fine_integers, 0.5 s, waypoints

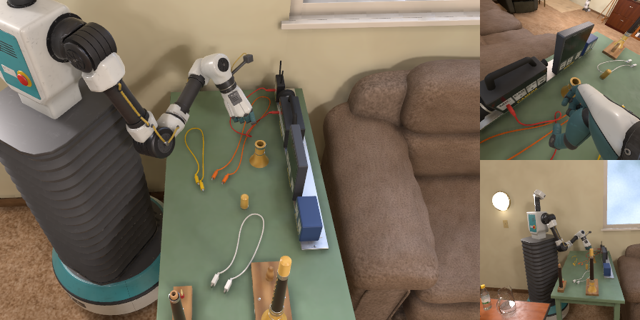R 387 -431 866, 41 -3 -91, -51 -83 -21, 24, tips 16 19 107, 16 74 108, 6 44 74, -10 40 66, -22 39 59. Base. Camera -580 -967 1922, 56 33 -76, 52 -86 1
38748,-43088,86597,-28516,8723,-6321,2448,1611,1945,10663,1632,7426,10774,615,4359,7413,-971,3996,6595,-2169,3948,5932,0,0,0

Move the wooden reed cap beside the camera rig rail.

34897,-42441,88017,-30144,4384,-4649,2460,1613,1905,10730,1639,7379,10764,613,4386,7397,-974,3987,6594,-2127,3946,5873,0,-47,-10
